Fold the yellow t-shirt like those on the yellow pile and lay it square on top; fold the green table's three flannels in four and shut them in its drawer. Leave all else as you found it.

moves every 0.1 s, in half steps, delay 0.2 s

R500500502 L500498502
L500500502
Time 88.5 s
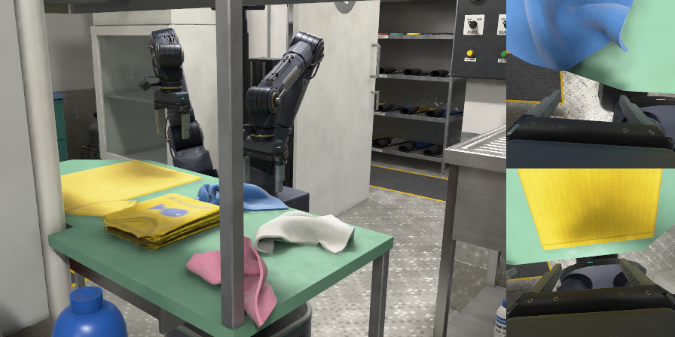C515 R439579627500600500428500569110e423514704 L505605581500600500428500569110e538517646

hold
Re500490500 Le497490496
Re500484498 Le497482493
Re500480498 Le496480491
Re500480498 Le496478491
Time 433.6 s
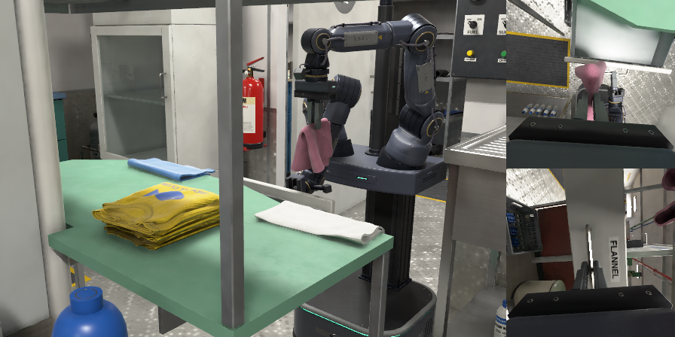C515 R520631616452512413492401491010e571550659 L541569600500600500424500565009e615506628

R509500511
R509500511
R509500511
R510500512
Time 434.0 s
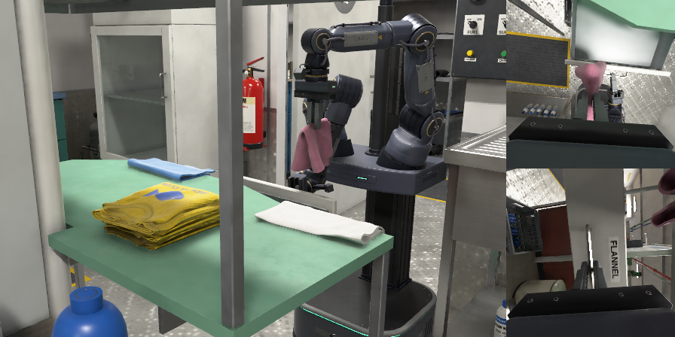C515 R522631618452512413492401491010e572550659 L541569600500600500424500565009e615506628

R510500512
R509500511
R509500511
R509500511
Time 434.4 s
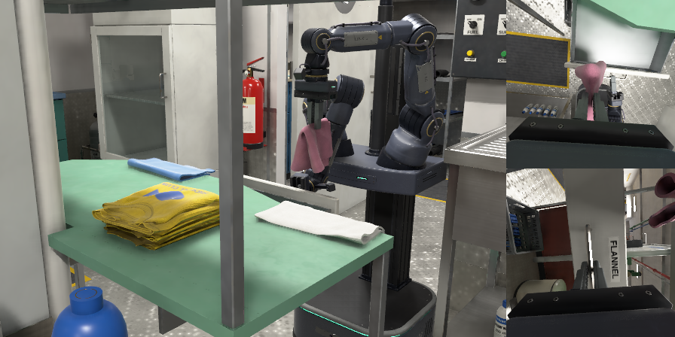C515 R524631620452512413492401491010e573550659 L541569600500600500424500565009e615506628

R509500511
R509500511
R510500512
R510500512
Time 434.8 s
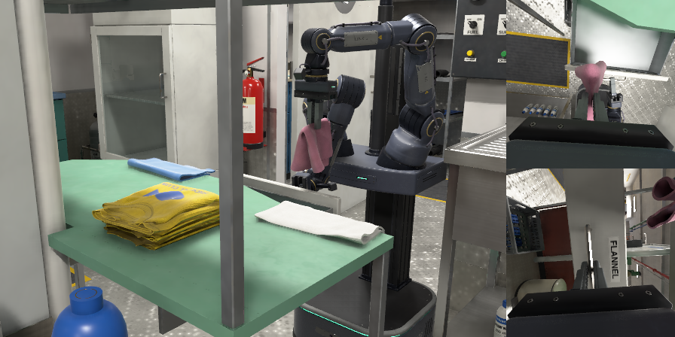C515 R525631622452512413492401491010e575550659 L541569600500600500424500565009e615506628

R509500511
R509500511
R509500511
R509500511
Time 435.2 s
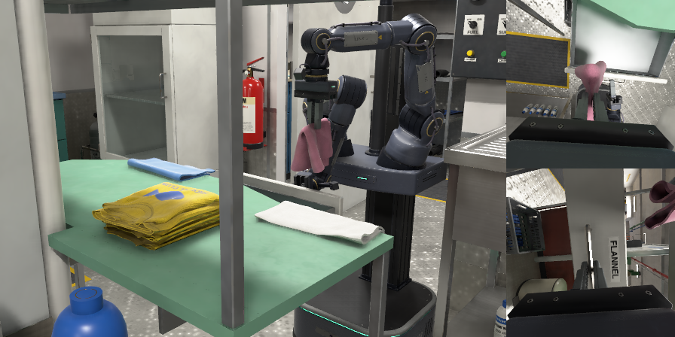C515 R527631623452512413492401491010e575550659 L541569600500600500424500565009e615506628

R509500511
R509500511
R509500511
R509500511
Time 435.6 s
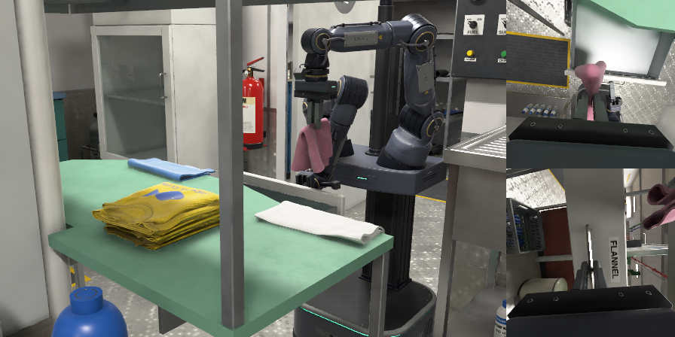C515 R528631625452512413492401491010e576550659 L541569600500600500424500565009e615506628

R508500509
hold
hold
R501498502500500500500
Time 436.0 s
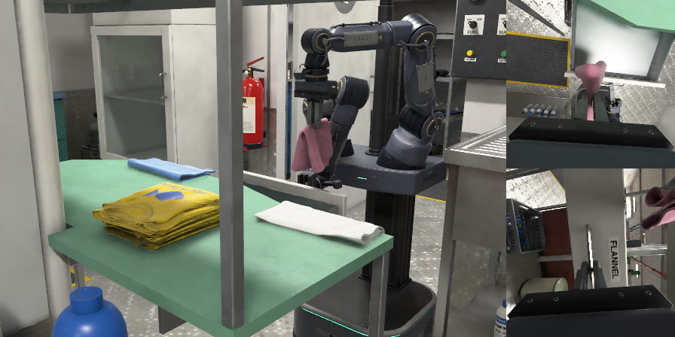C515 R530631627452512413492401491010e577550659 L541569600500600500424500565009e615506628

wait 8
R501498502500500500510
hold
hold
hold
hold
R498498501
R498498501500500500514
hold
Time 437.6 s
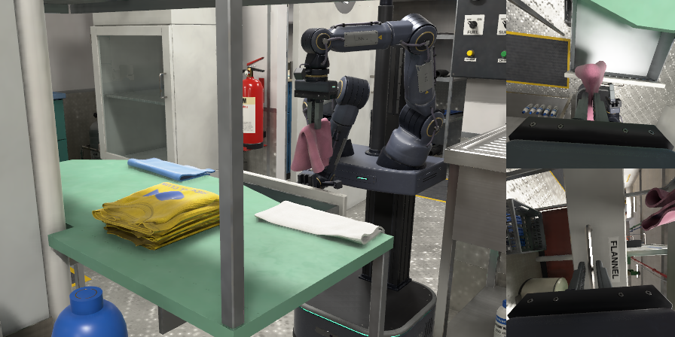C515 R530631627452512413492401490020e578550659 L542569600500600500424500565009e615506628

hold
hold
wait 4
R503500510503496500500
R508500519507494499500
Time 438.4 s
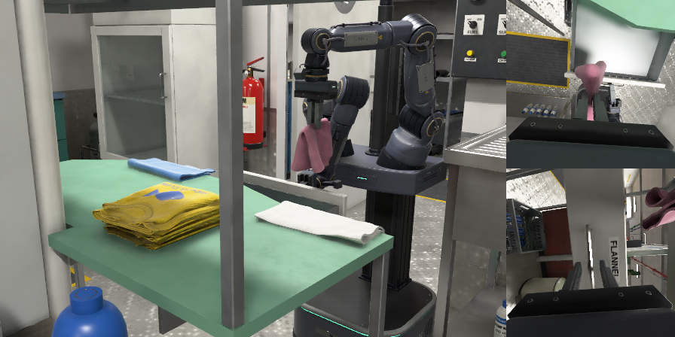C515 R530631627452513413492401490034e578550659 L541569600500600500424500565009e615506628

R510498525509492498500
R510498528510490497503
R511498532510490497500
R511494535512490496500
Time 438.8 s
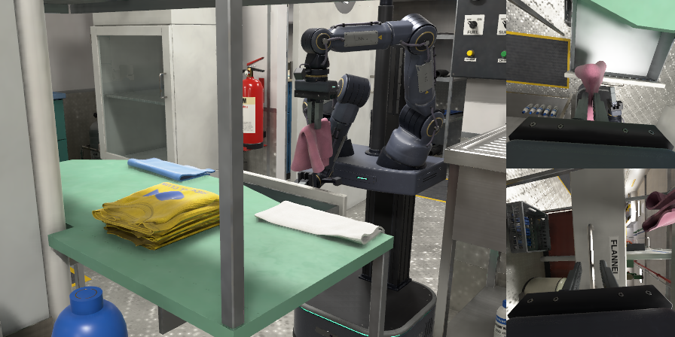C515 R532631631457518412491402484034e578549660 L541569600500600500424500565009e615506628

R504482533516490495500
R494470533521492494500
R484456534524498491500
R478444533525500490503
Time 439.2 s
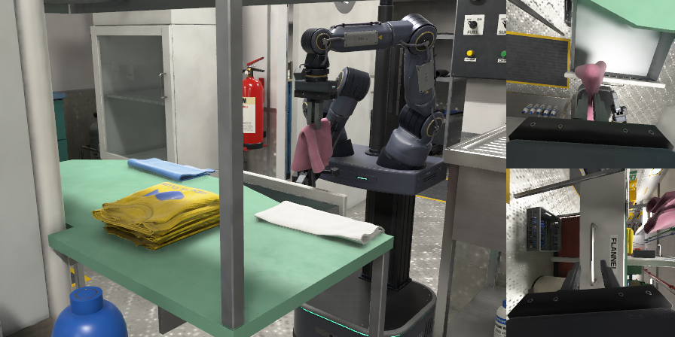C515 R533628639465531412489405471037e577540663 L541569600500600500424500565009e615506628

R474440534527500489500
R471440534528502487500
R471450528523510484500
R474460521515520480503
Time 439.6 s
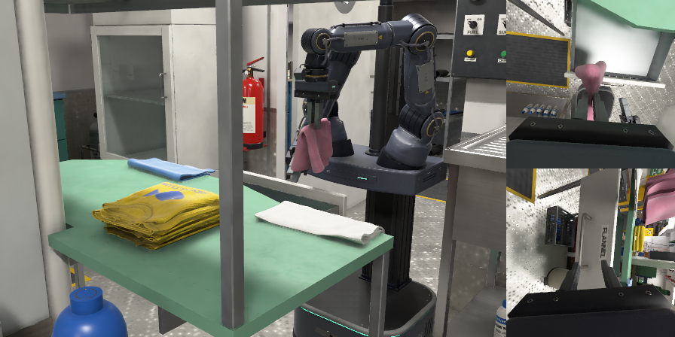C515 R527615646468551420480414453040e571512682 L541569600500600500424500565009e615506628

R474468516509526477500
R473470511508528475500
R473472511508526475500
R474472513508526478503
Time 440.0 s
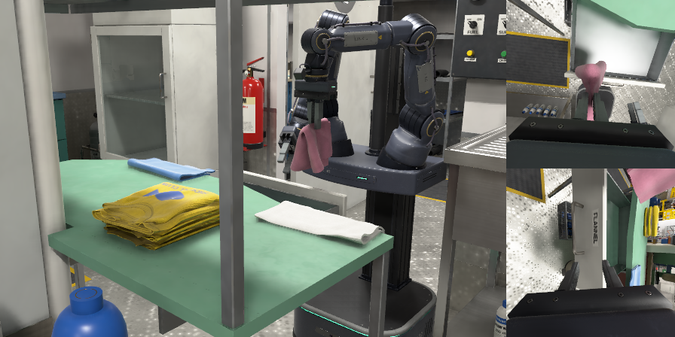C515 R522608649466562430461422450043e566499699 L541569601500600500424500565009e615506628

R477474513508526478500
R477472513508526478500
R477472513508526478500
R477472513507526477503
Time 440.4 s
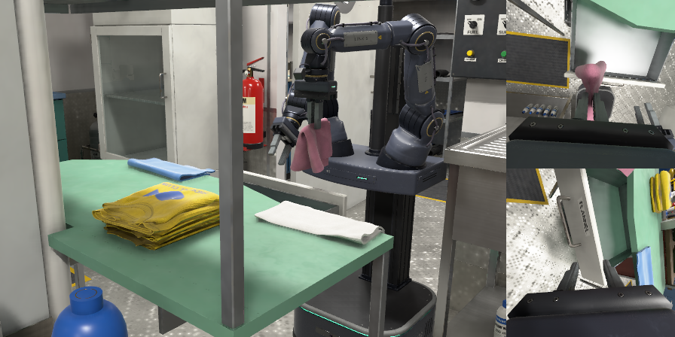C515 R516602652465573442437436457046e560492719 L541569601500600500424500565009e615506628

R476472512508526475500
R476472512509528477500
R477474513508528478500
R476476512506526479500
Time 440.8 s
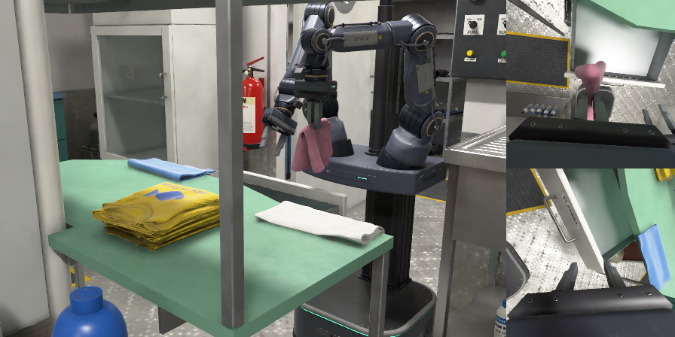C515 R510596654469583453418451469049e558490727 L541569601500600500424500565009e615506628

R470480511508528481500
R466484509507530484504
R465488508507532487500
R464488509507532487505
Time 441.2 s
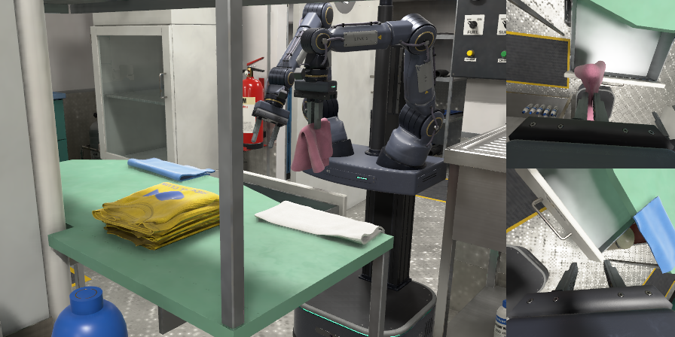C515 R504592657472589464407465485049e557490727 L541569601500600500424500565009e615506628

R464488509507532487500
R464488509506532485500
R465488508506532485500 L501498502
R465488508507532484500
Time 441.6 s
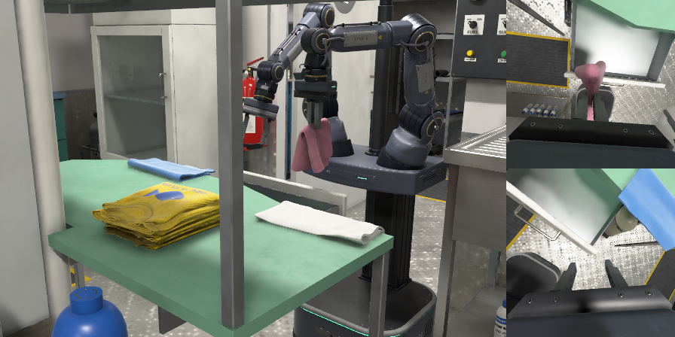C515 R496589658475594475403476507054e556492720 L541569601500600500424500565009e615506628

R465486508509532485500
R465486508507532487503
R465488508507530487500e486518457
R466488509507528487504e483518457
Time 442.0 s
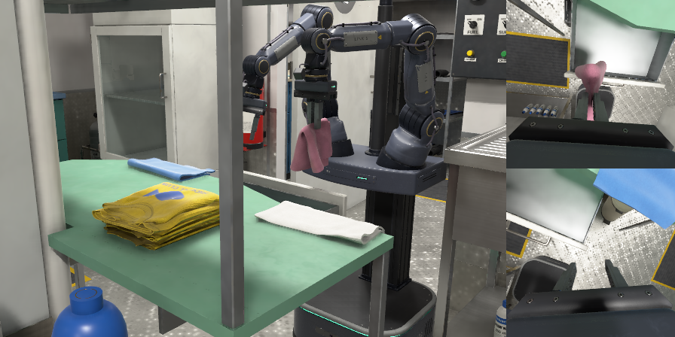C515 R488587660482597486406486530054e554494712 L541569601500600500424500565009e615506628

R469488507506528488500e480518462
R474490506504526489505e478518469
R477490506504522489500e477518472
R477490506504520489500
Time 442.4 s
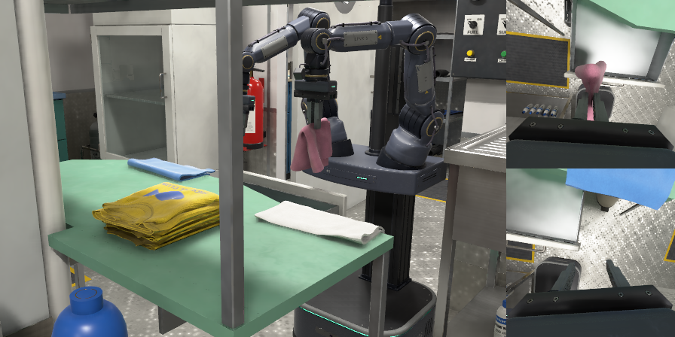C515 R481584661489599494413494549059e549498704 L541569601500600500424500565009e615506628

R481492505504518492500
R483492504504516492500
R485492504502516493500
R485494504503514495500
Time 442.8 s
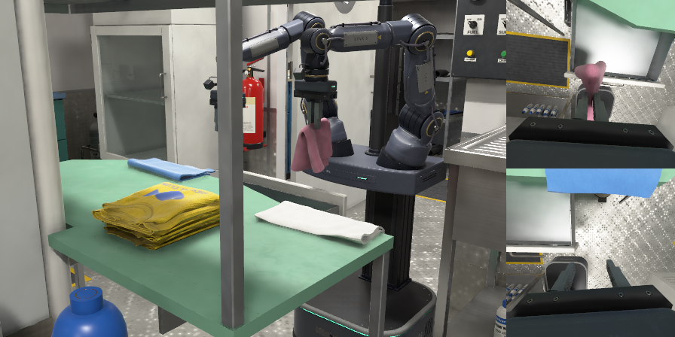C515 R477583662495600497420498560059e546501700 L541569601500600500424500565009e615506628

R490496503502510496500
R494496502502508496500
R497496503
hold
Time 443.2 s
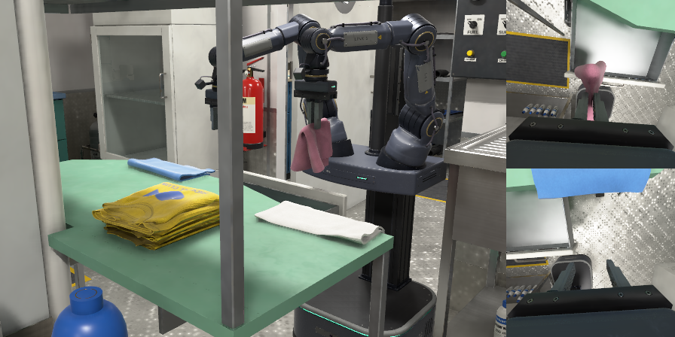C515 R473582662500600500426500567059e541504697 L541569601500600500424500565009e615506628

hold
hold
B504500500
B515500500
B530500500
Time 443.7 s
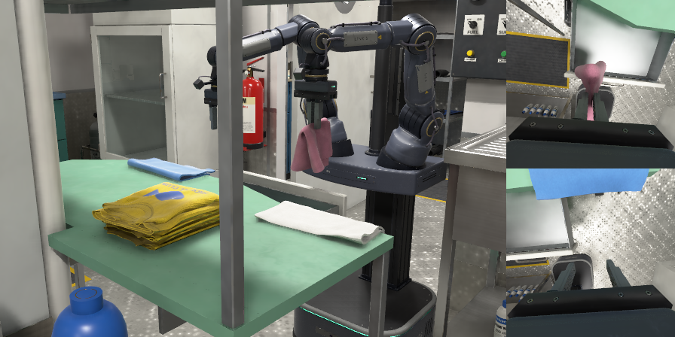C515 R473581662500600500426500568059e541504697 L541569600500600500424500565009e614506628

B542500500
B551500500
B556500500
B557500500
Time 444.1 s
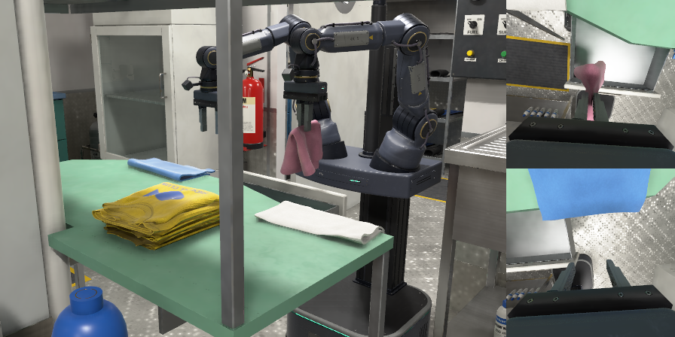C515 R461582649500600500426500568059e529504684 L530569587500600500424500565009e603506615

B553500500
B546500501
B534500501
B520500500
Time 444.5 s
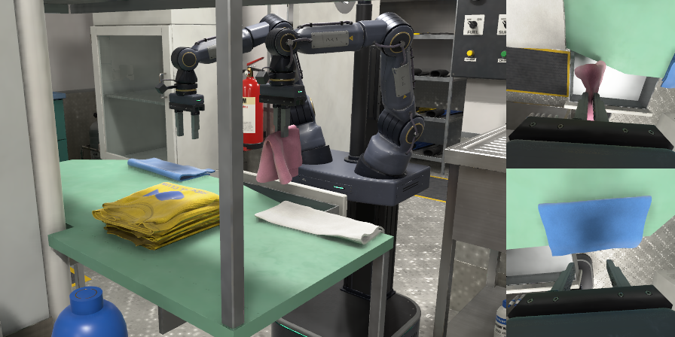C515 R447582633500600500426500568059e517504670 L515569572501600500424500565009e591506601

hold
hold
hold
hold
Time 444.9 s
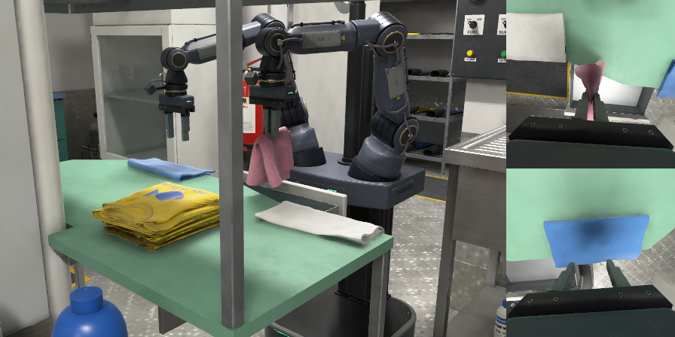C515 R443582628500600500426500568059e511503663 L511569566500600500424500565009e585505594

hold
hold
hold
hold
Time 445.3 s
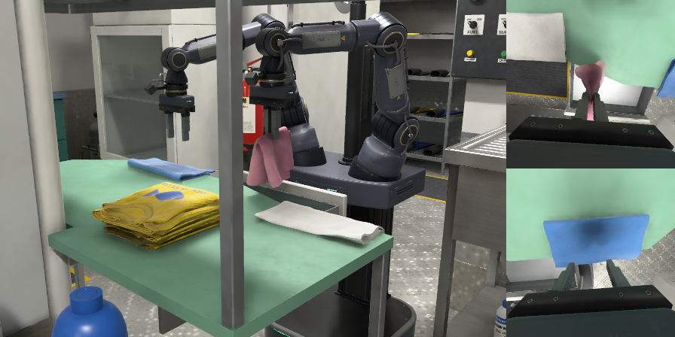C515 R443582628500600500426500568059e511504663 L511569566500600500424500565009e584506594

hold
R500502500 L502500512501500502500
R497504500500500500503 L502502524503500503500
R496504501 L500502538504502505500
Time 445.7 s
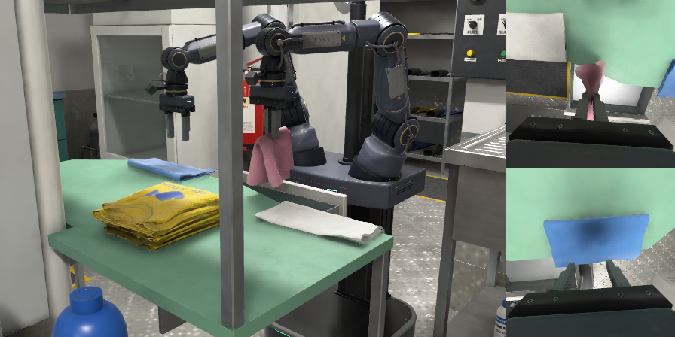C515 R443582628500600500426500568059e511504663 L511569567500600500424500565009e584506594

R494506499 L501502548505502506500
R492510499 L501504558505502506500
R490512498 L501506568506502508500
R490512498 L501506574508502509500
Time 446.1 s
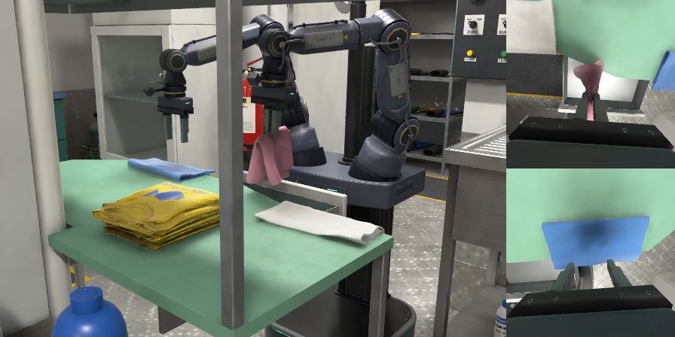C515 R441584628500600500426500568062e509505662 L511570577496600504425495566009e588503596

R489512499 L498508577509502511500
R487512497 L488514574510502510500
R487514497500500500504 L477520570512502511500
R487514497 L466526566511500514500
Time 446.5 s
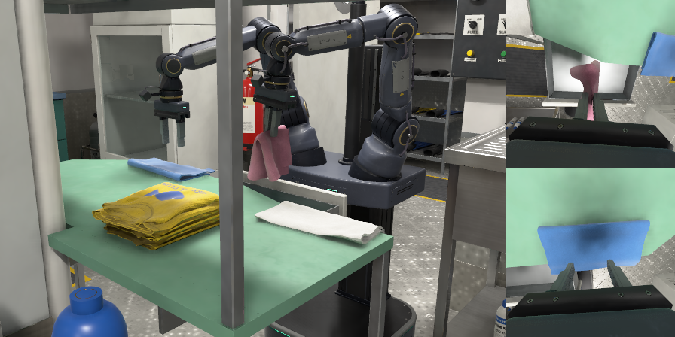C515 R439586627500600500426500568062e507507660 L510572591490599509426487566009e592500599

R489514496 L460530566511500514500
R492514499 L462530561511500514500
R494516499 L461532560513500513500
R498516501 L460534556510500512500
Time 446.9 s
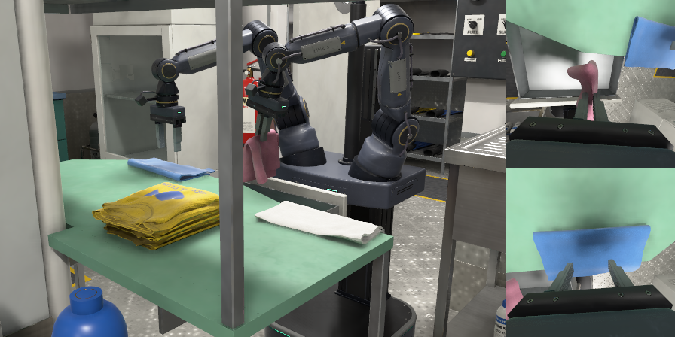C515 R436590626500600500426500568066e504509658 L503578606481597517428475565009e590500600

R501518502 L459540551509500511500
R501518502 L461544544508500509500
R501518502 L460548540506500508500
R501516502 L464552535505500506500
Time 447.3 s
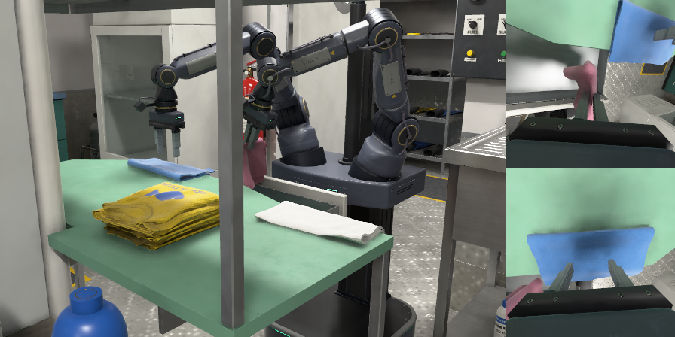C515 R435594626500600500426500568066e503511657 L493588618473593525431464562009e581504599

R503516500 L469550528504500505500
R503514500 L476544522
R503510500 L484538515
R501506502 L489530509500500503500
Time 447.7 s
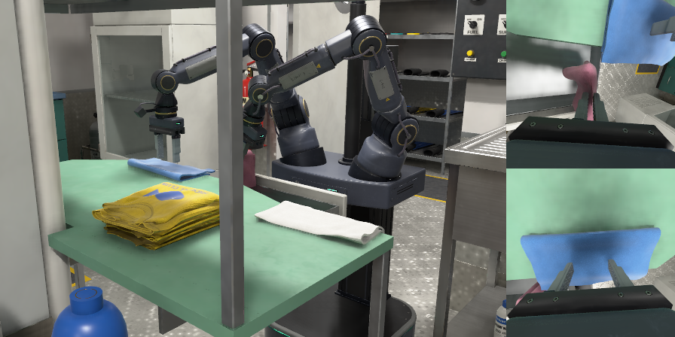C515 R435598626500600500426500568066e502512656 L486599625471592527432460561009e571509598

R501506502 L492524506
L497512505
hold
L503498500
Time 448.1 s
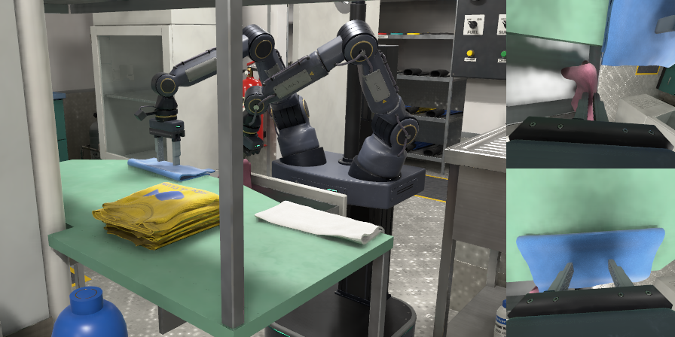C515 R435600626500600500426500568066e502512656 L484605626470591527432460562009e568511598

hold
hold
hold
R502498499
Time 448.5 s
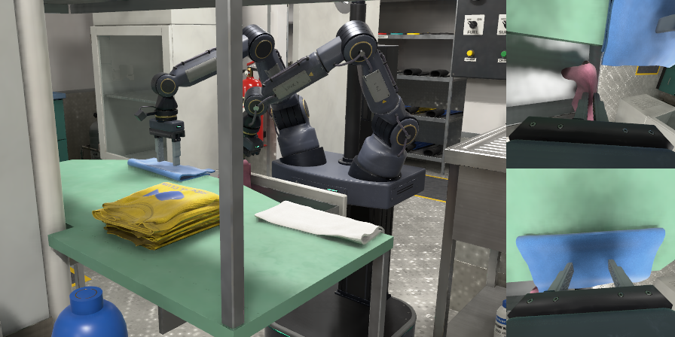C515 R435600626500600500426500568066e502512656 L484605626470591527432460562009e567511598

R503498497 L502498499
hold
hold
hold
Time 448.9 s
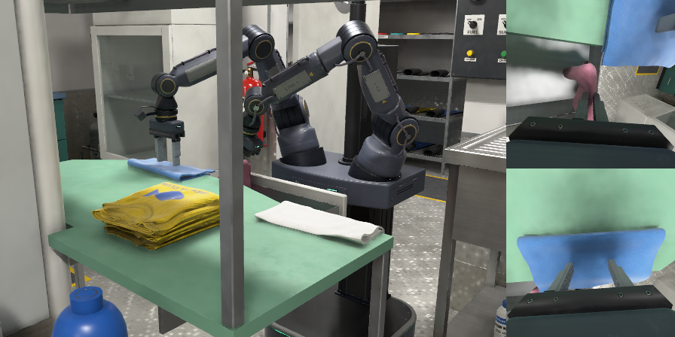C515 R435600626500600500426500568066e502512656 L484605626470591527432460562009e568511598

hold
hold
hold
hold
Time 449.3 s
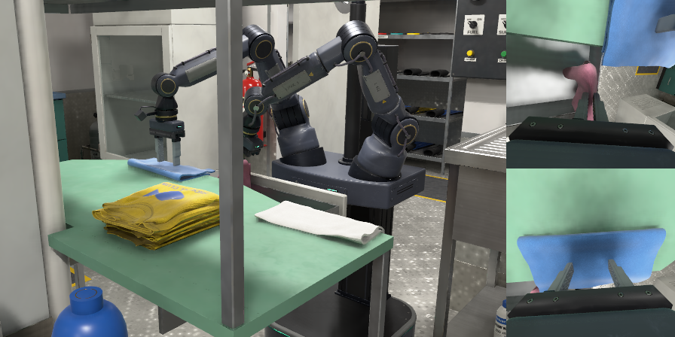C515 R435600626500600500426500568066e502512656 L484605626470591527432460562009e567511598

L504504499503500503500
L506512495505500506500
L509520492506500508500
L512524490509500508500
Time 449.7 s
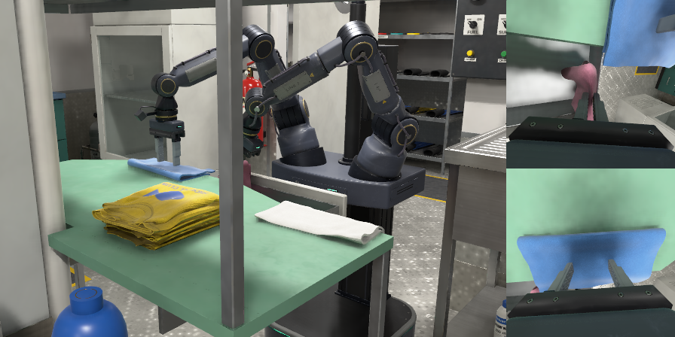C515 R435600626500600500426500568066e502512656 L484606626469591528433458561009e568511598

L514524486509500508500
L519524482506500508500
L522522480505500506500
L522522480505500506500
